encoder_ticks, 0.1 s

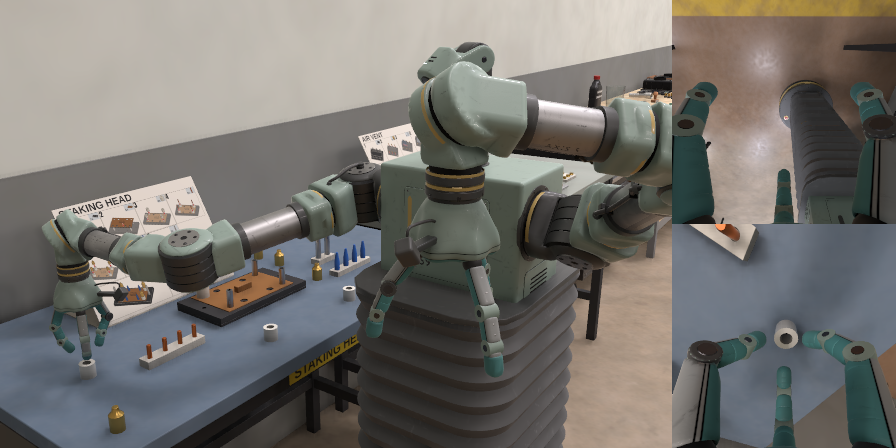R joints 78 16 84 67 65 116 56, 448 -616 66, -1 0 -100, 100 5 -1, 45, tips 0 -30 146, 26 16 146, -27 15 146. L joints 128 38 -104 89 -105 125 -53, 487 229 365, 0 0 -100, 51 -86 0, 142, tips 0 82 147, 71 -41 147, -71 -41 147. Torso joints 393. Base. Camera 1087 565 698, -74 -61 -30, -63 78 -2
2939,2229,3000,2812,2790,3367,2690,45,0,-30,146,26,16,146,-27,15,146,3502,2483,864,3061,853,3472,1443,142,0,82,147,71,-41,147,-71,-41,147,393,0,0,2048

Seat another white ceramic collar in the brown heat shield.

2924,2228,3001,2806,2815,3357,2703,45,0,-30,146,27,16,146,-27,16,146,3501,2483,864,3061,853,3471,1444,142,0,82,147,71,-41,147,-71,-41,147,394,0,0,2048
